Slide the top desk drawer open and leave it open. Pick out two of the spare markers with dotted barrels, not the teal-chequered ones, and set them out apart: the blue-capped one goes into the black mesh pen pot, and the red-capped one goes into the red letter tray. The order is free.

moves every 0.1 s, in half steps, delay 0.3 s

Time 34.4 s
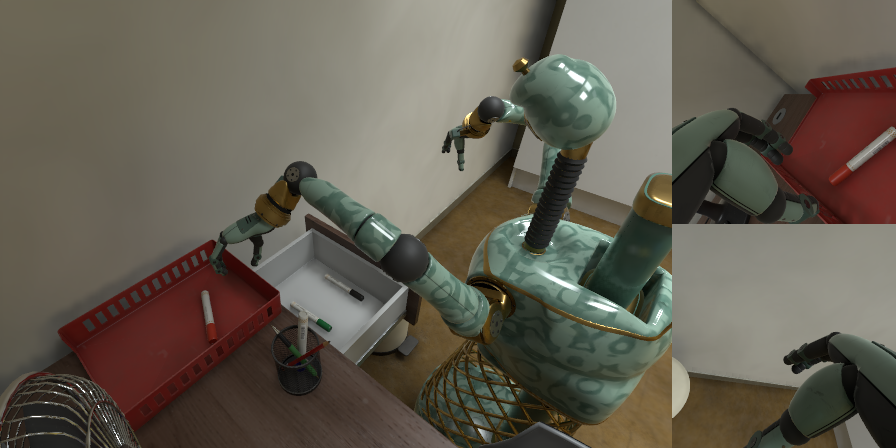C540 R576629476500600500482500598081t513490603i518589604m503590605e633603463 L451620372481598491589521542044t513489605i518433605m503433605e522599351

hold
hold
hold
hold
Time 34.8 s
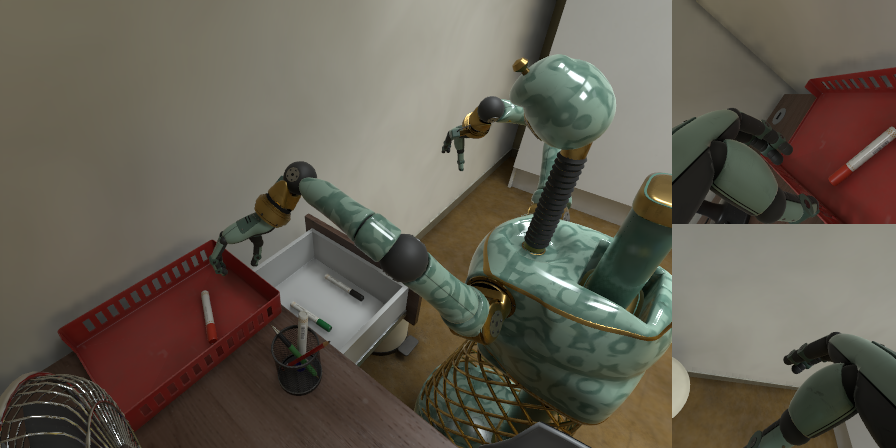C540 R576629476500600500482500598081t513490603i518589604m503590605e633603463 L450620372481598491589521542044t513489605i518433605m503433605e522599351

hold
hold
hold
hold
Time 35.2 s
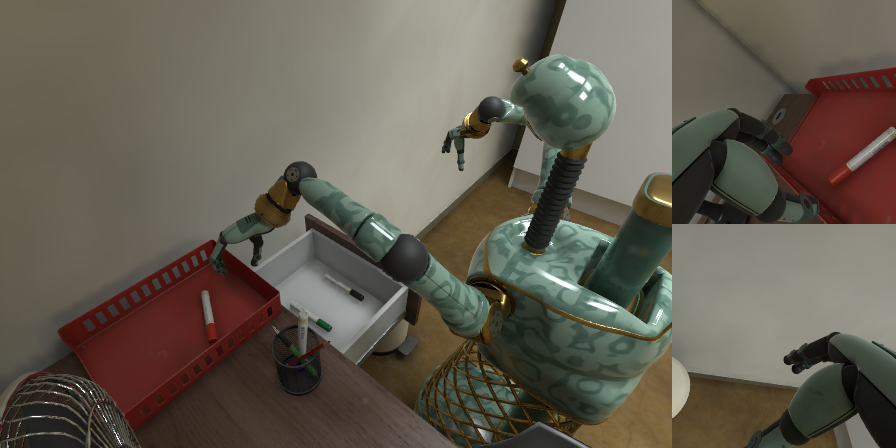C540 R576629476500600500482500598081t513490603i518589604m503590605e633603463 L451620372481598491589521542044t513489605i518433605m503433605e522599351

done
